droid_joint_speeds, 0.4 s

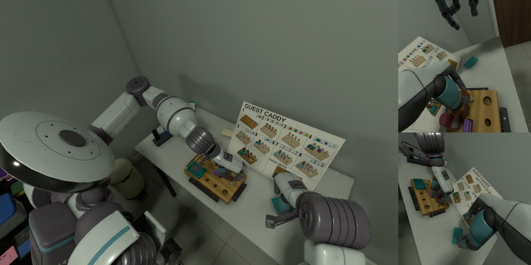R joints 147 101 -84 125 108 -78 -7, 497 -457 1035, -1 0 -100, 83 56 -1, 32, tips 22 21 153, 21 95 155, 9 54 93. L joints 133 15 -91 118 69 -61 50, 535 -251 901, -1 0 -100, -48 88 1, 2, tips 22 -44 153, 24 -77 154, 9 -55 78. Torso joints 279. Camera 221 -454 1634, 45 50 -74, 63 -76 -13

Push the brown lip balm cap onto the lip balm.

[0.00, 0.00, 0.00, 0.00, 0.00, 0.00, -0.01, 0.73, 0.000, 0.000, 0.000, 0.000, 0.000, 0.000, 0.000, 0.000, 0.000, 0.00, -0.02, -0.01, -0.01, -0.02, -0.02, 0.02, 1.00, 0.001, -0.003, -0.001, 0.000, 0.004, -0.001, 0.000, 0.000, 0.000, 0.000]
